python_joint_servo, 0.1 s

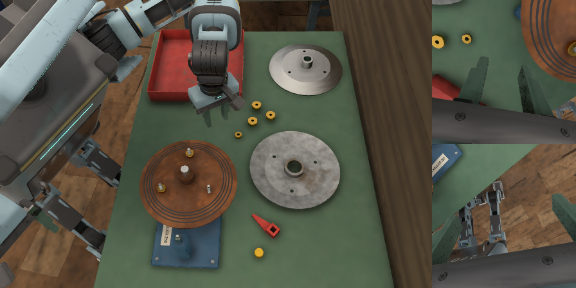R joints 20 136 45 115 -38 91 -131, 354 -247 355, 0 0 -100, 0 -100 0, 110. L joints 147 57 -102 125 -73 90 33, 410 244 174, 0 0 -100, -56 -83 0, 37. Torso joints 356. Base. Camera 712 -210 882, -31 45 -84, 87 49 -6
right.servo_j([0.355, 2.377, 0.786, 2.009, -0.655, 1.590, -2.284])
right.gripper.move(0.110)
left.servo_j([2.567, 0.990, -1.788, 2.180, -1.271, 1.569, 0.571])
left.gripper.move(0.037)
torso.move(0.356)
base.move(0.000, 0.000, 0.000)

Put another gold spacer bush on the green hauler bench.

right.servo_j([0.353, 2.375, 0.784, 2.012, -0.657, 1.587, -2.283])
left.servo_j([2.567, 0.828, -1.761, 2.212, -1.233, 1.511, 0.683])
torso.move(0.357)
